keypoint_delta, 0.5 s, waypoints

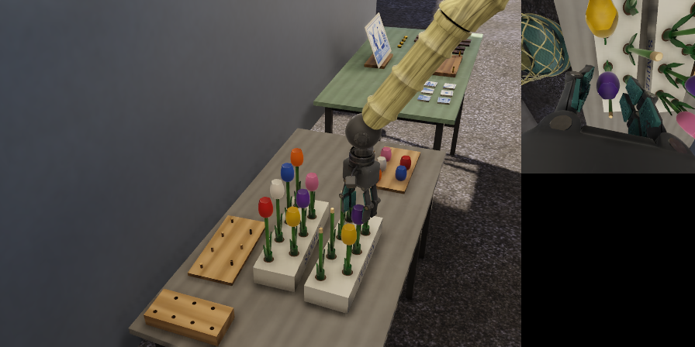R 218 832 1134, 0 100 0, -69 0 72, 56. Base. Camera 1043, -3 53 85, 100 5 0

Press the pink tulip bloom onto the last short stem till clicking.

R515445544 B500500500
